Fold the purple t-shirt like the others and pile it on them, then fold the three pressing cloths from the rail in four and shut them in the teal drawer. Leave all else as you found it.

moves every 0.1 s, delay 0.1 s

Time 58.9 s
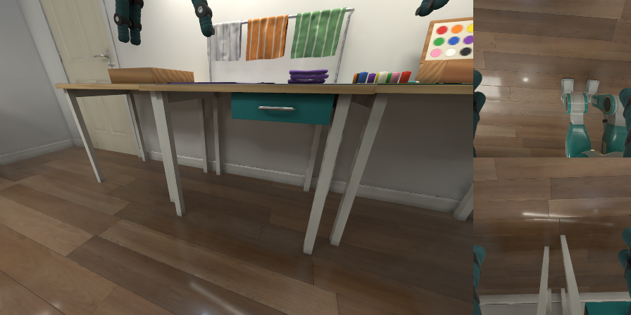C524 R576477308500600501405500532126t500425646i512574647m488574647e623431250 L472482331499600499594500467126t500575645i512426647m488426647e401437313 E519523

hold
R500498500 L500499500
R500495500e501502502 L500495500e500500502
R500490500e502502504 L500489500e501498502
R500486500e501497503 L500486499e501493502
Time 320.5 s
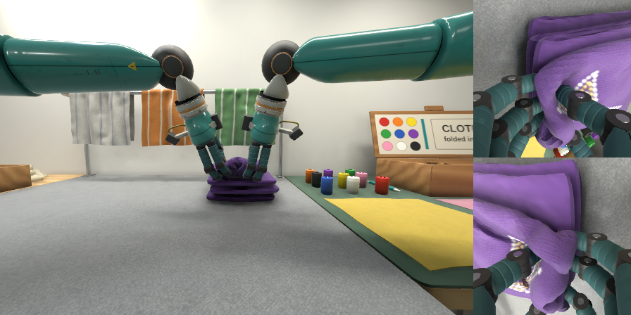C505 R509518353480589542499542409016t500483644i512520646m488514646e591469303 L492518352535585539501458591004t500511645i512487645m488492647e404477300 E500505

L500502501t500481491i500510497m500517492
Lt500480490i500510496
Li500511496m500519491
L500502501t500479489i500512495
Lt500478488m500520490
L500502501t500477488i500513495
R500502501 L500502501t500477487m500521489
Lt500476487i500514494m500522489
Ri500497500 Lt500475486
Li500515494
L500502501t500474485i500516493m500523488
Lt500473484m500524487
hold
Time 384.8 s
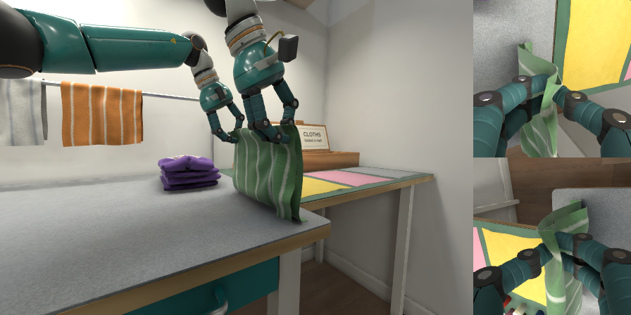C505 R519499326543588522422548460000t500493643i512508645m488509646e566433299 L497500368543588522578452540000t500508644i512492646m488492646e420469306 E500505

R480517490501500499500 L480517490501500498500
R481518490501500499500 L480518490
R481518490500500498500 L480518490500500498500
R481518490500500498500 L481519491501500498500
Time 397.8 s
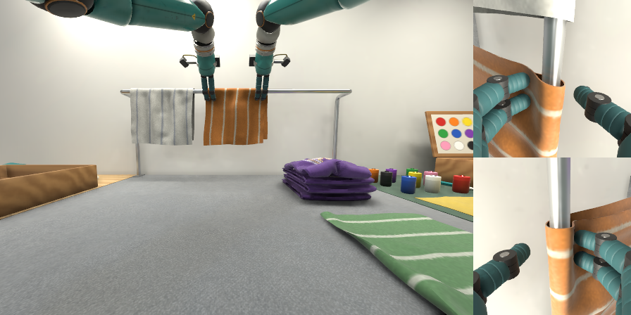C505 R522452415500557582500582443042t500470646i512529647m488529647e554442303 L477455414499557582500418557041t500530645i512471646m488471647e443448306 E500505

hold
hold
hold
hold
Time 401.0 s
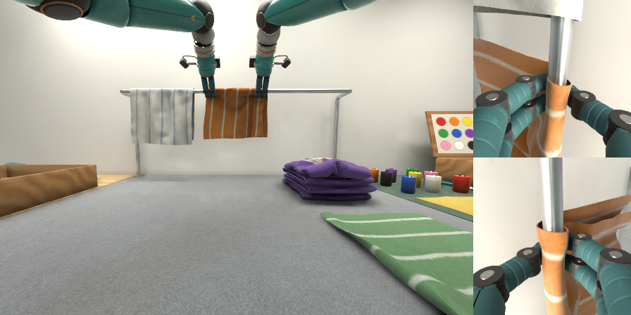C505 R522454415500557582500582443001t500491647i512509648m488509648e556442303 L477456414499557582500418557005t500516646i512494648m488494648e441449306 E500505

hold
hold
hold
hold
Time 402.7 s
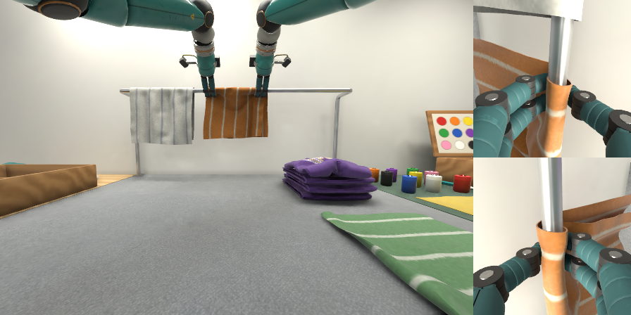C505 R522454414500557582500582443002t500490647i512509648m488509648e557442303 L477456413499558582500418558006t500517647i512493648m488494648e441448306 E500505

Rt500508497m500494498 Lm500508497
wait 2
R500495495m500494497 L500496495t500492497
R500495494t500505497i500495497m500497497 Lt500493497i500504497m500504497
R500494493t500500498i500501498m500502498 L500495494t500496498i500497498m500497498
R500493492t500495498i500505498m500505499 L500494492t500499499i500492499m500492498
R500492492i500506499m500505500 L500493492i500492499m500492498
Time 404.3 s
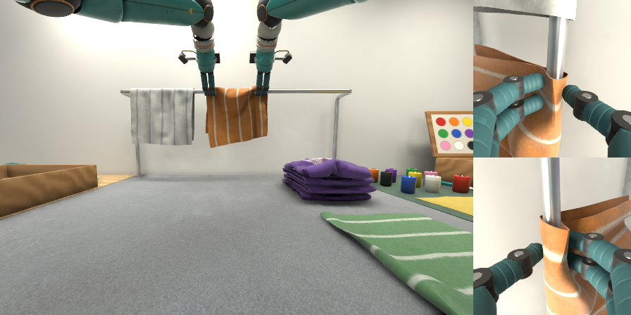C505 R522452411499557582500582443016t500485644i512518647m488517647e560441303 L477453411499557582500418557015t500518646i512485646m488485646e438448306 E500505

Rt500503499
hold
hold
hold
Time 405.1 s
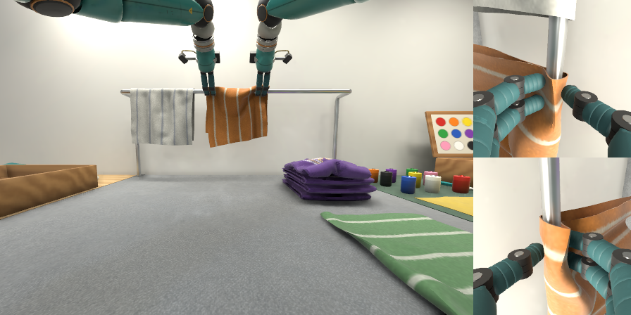C505 R522452411500557582500582443016t500485644i512518647m488517647e560441303 L477453411499557582500418557015t500517645i512485646m488485646e438448306 E500505

hold
hold
hold
hold
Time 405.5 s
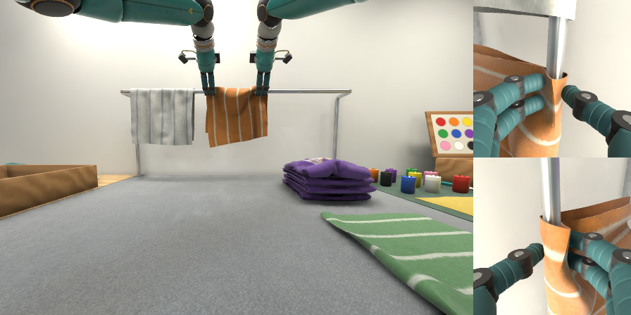C505 R522452411500557582500582443016t500485644i512518647m488517647e560441303 L477453411499557582500418557015t500517645i512485646m488485646e438448306 E500505

hold
hold
hold
hold
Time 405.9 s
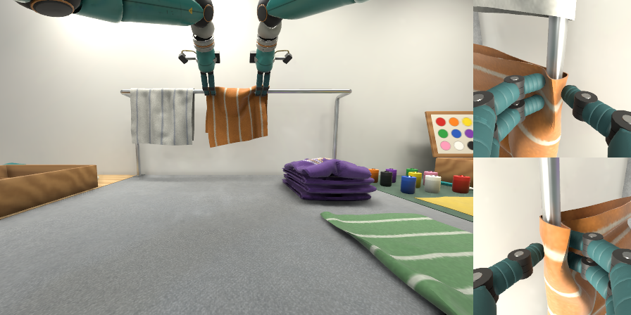C505 R522452411500557582500582443016t500485644i512518647m488517647e560441303 L477453411499557582500418557015t500517645i512485646m488485646e438448306 E500505

hold
hold
L499503501
L499504502
L500506503
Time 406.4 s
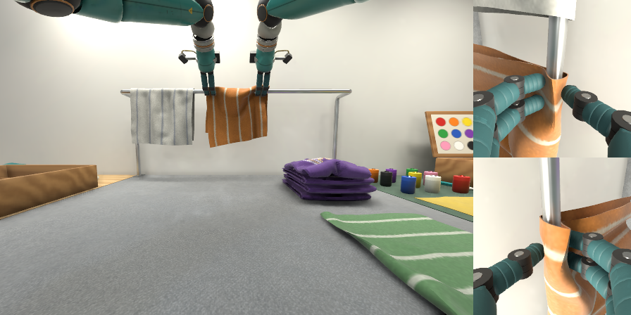C505 R522452411500557582500582443016t500485644i512518647m488517647e560441303 L477453411500557582500418557015t500517645i512485646m488485646e438448306 E500505

L500507504
L499509504
L499510504
L499511504
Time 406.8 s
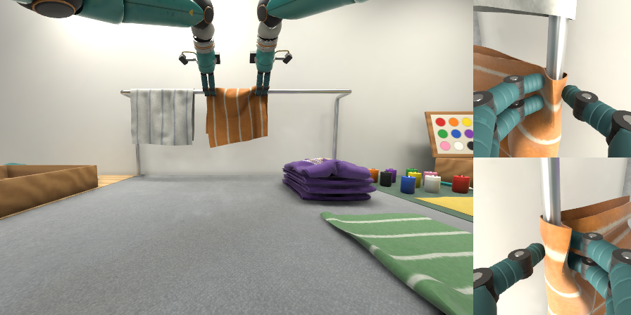C505 R522451411500557582500582443015t500485644i512518647m488517647e560441303 L477454412500556583500417556016t500518646i512485646m488485646e439448306 E500505

L499512503
L499513503
L499513503
hold
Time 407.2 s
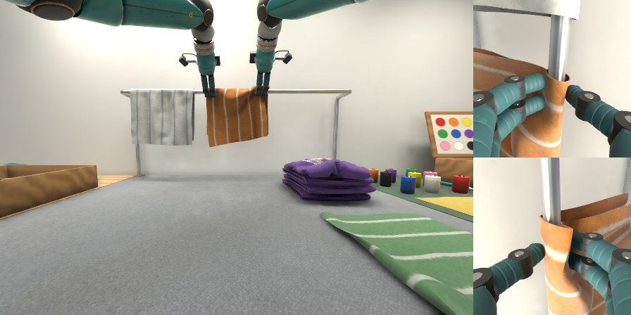C505 R522451411500557582500582443015t500485644i512518647m488517647e560441303 L477455412500556583500417556018t500522646i512487646m488486646e438449306 E500505

hold
hold
hold
hold
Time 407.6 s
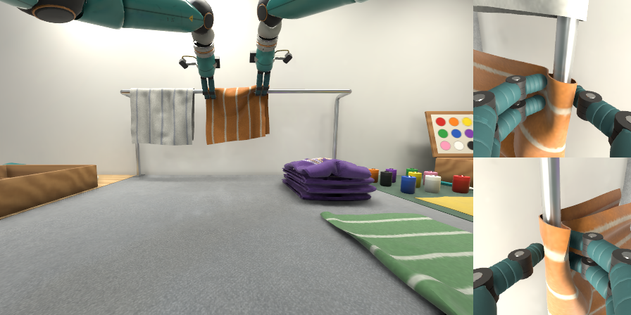C505 R522451411500557582500582443015t500485644i512518647m488517647e560440303 L477456413499557582500418557018t500522647i512487645m488486646e439449306 E500505

hold
hold
hold
L500503500t500485495i500502499m500503499
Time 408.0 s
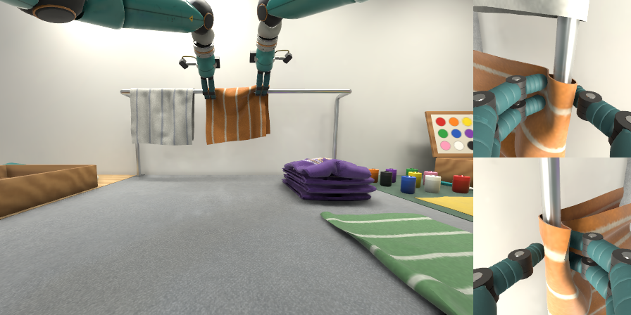C505 R522451411500557582500582443015t500485644i512518647m488517647e560440303 L477456413499557582500418557018t500522647i512487645m488486646e439449306 E500505

L500501501i500503499
L500500502
L500499501
L500499501
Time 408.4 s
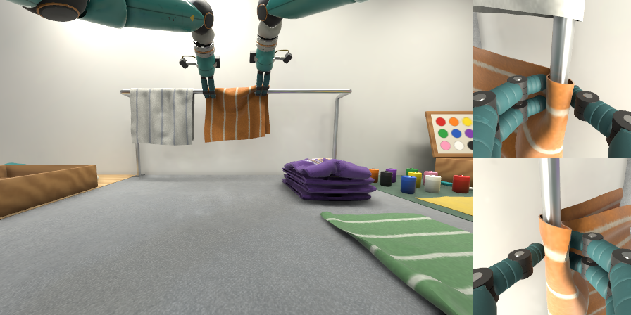C505 R522451411500557582500582443015t500485644i512518647m488517647e560440303 L477456413499557582500418557012t500518646i512489645m488489645e441449306 E500505

L500498501t500489496
L500498501
Li500503499
Lm500502499
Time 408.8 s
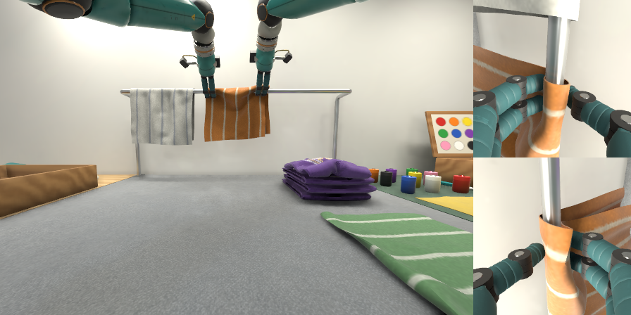C505 R522451411500557582500582443015t500485644i512518647m488517647e560440303 L477455414499558582500418558010t500515645i512487645m488488645e442448306 E500505

Lm500503499
hold
hold
hold
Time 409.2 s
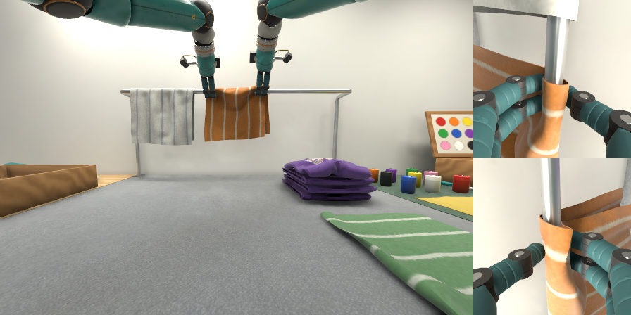C505 R522451411500557582500582443015t500485644i512518647m488517647e560440303 L477455414499557582500418557010t500515645i512487645m488487645e442448306 E500505

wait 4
L500500500
hold
L500500500
hold
hold
hold
L500499499t500493498i500503499m500502500
L500499498t500494498
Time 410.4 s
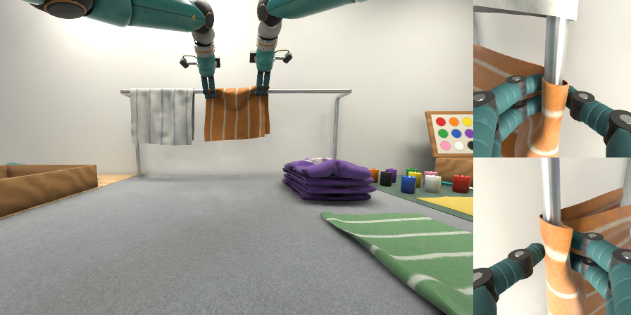C505 R522451411500557582500582443015t500485644i512518647m488517647e560440303 L477455414499557582500418557009t500514645i512487645m488487645e442448306 E500505

L500498497i500502499
L500497496i500503499
L500497496t500494498m500501500
L501496495t500494498i500502500
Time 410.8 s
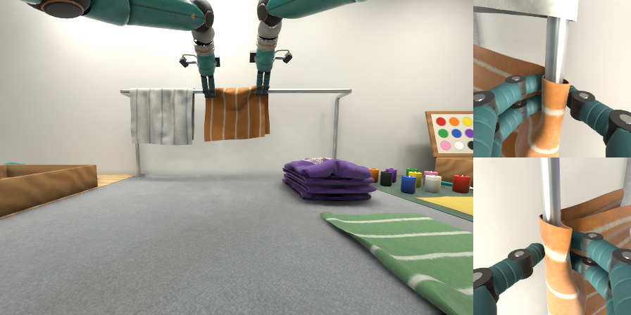C505 R522452411500558582500582442015t500485644i512518647m488517647e560440303 L477455413499557582500418557012t500516646i512487646m488487646e441448306 E500505

L501496495t500494498
L500496495t500494498
L500496495t500494498i500502499m500502499
L500496496t500494498i500502499m500502499
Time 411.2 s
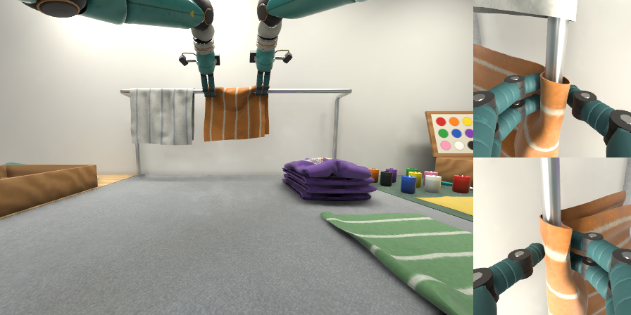C505 R522452411500558582500582442016t500485644i512518647m488517647e560440303 L477454412499557582500418557016t500518647i512485647m488484647e440448306 E500505

L501497496t500494498m500502499
L501498497t500495498
L500499499t500494498
Lt500494498i500504499m500503499
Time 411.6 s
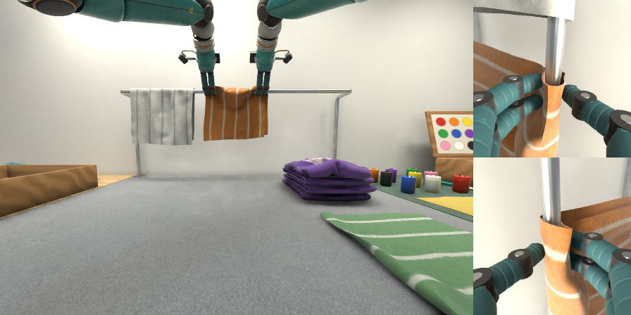C505 R522452411500557582500582443016t500485644i512518647m488517647e560441303 L477453411499557582500418557016t500517646i512484647m488484647e439448306 E500505

Lt500493498i500505499m500504499
hold
hold
hold
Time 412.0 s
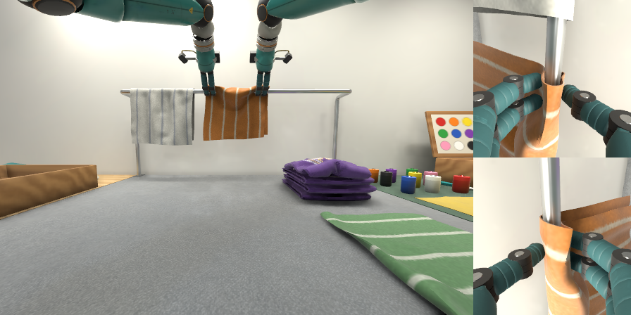C505 R522452411500557582500582443016t500485644i512518647m488517647e560441303 L477453411499557582500418557015t500516646i512484647m488483647e439447306 E500505

Lt500495498i500504499m500504499
Lm500503499
Lt500496499i500503499
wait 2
Lm500502499
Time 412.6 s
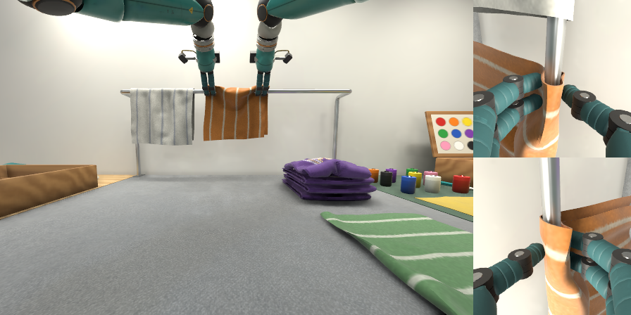C505 R522452411500557582500582443016t500485644i512518647m488517647e560441303 L477453411499557582500418557016t500517646i512484647m488483647e439447306 E500505

Lt500497499
hold
hold
hold
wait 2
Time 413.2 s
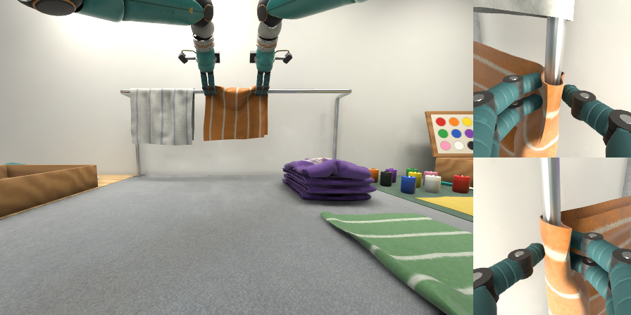C505 R522452411500557582500582443016t500485644i512518647m488517647e560441303 L477453411499557582500418557016t500517646i512484647m488483647e439447306 E500505

hold
hold
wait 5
R500499500t500504499i500492497m500493498 Lt500495498m500503499
R500498499t500506498i500491497m500492498 L500500500t500492497i500506498m500506498
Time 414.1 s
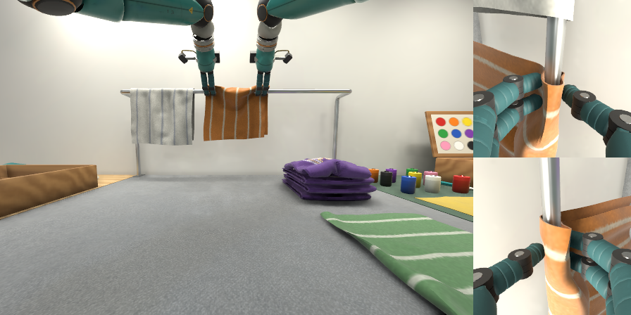C505 R522452411500557582500582443015t500485644i512518647m488517647e560440303 L477453411499557582500418557016t500517646i512484647m488483647e439447306 E500505

R500498499 Lt500489496i500509497m500508498
R500498499
R500498499m500492497 L500500499t500489496
R500498499t500505498i500491497 Lm500508497
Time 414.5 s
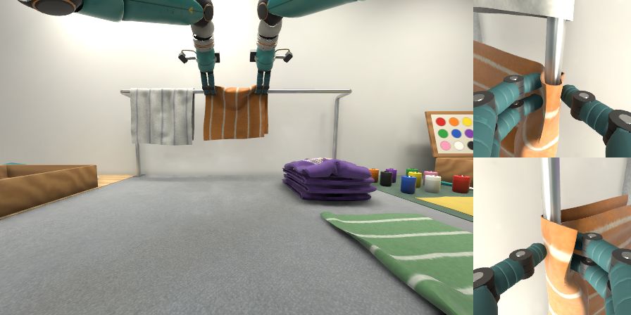C505 R522451410500557582500582443012t500487644i512517647m488516647e561440303 L477453411499557582500418557014t500515646i512484647m488484647e439447306 E500505

R499499499 L500500500
R499500500e501496498
R500500501m500495499
R500500501t500502500 L499502502
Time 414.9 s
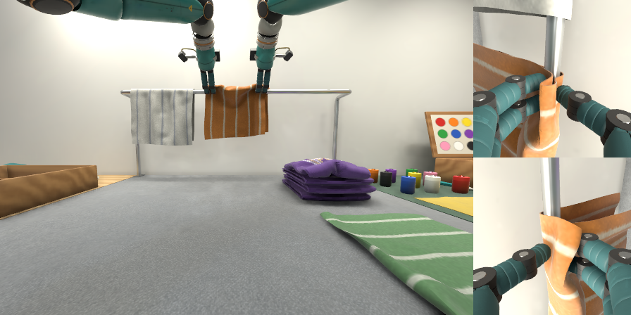C505 R522450410500557582500582443005t500490642i512513646m488512645e562439302 L477452410500557582500418557005t500510644i512487646m488487645e438447306 E500505

R500501501 Li500506498
R500501501 L499502502i500506498m500504499
R500500500t500502500i500495499m500496499
L499502502
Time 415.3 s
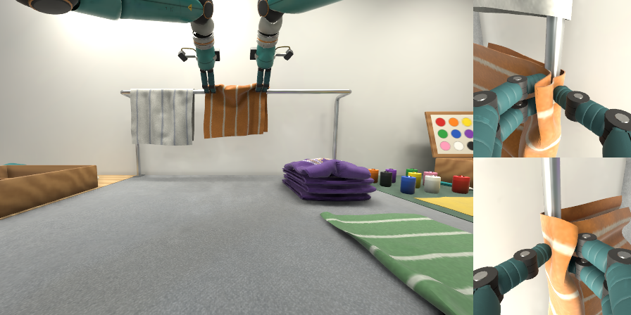C505 R522450409500557582500582443002t500491643i512510645m488510645e563438302 L477452410500557582500418557003t500509644i512488646m488489645e438447306 E500505

Rt500502499m500496499 L499502501m500504499
R499501500t500503499i500496499
L500501501t500496498
R500500500
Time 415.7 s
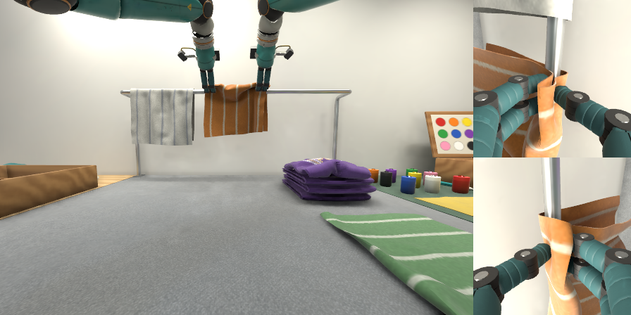C505 R522449409500557582500582443000t500491643i512509645m488509645e563438302 L477452410499557582500418557002t500509643i512489646m488490645e438447306 E500505

Rm500496499 L500501501
R500500500t500503499i500496499 L500500500t500496499
R499500499
hold
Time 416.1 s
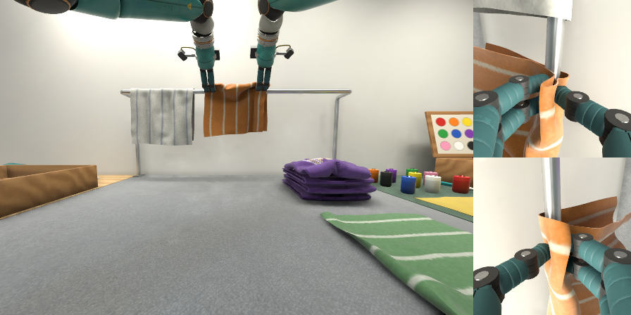C505 R522449408500557582500582443000t500491643i512508645m488509645e563438302 L477452409499557582500418557001t500508643i512490645m488490645e437447305 E500505

Rt500504499m500496499 L500500500i500504499
R500500500 L500500499t500496498m500503499
R500499499
Ri500496499m500495498 Lt500495498
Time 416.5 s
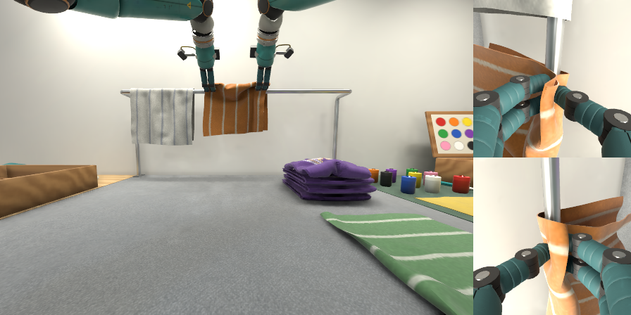C505 R522449408500557582500582443000t500492644i512507645m488509646e564438302 L477451409499557582500418557000t500508643i512491646m488491645e437447305 E500505

Rt500504498 L500500499
R500500499 L500499499
R500499498t500505498 L500499499
L500498498i500504498
